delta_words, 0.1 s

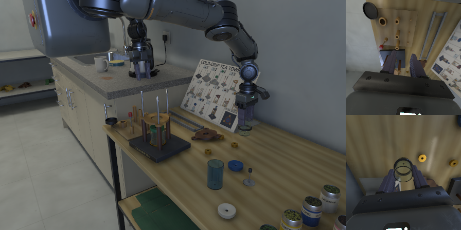R 293 454 1031, 1 100 -1, -73 0 -68, 46. L -144 305 1218, 8 99 -15, 88 0 47, 38. Base. Camera 1312, -1 38 93, 100 2 0

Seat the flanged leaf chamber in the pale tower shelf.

R left 25 up 22 near 14 tipaway 0 close 5 L left 1 tipaway 0
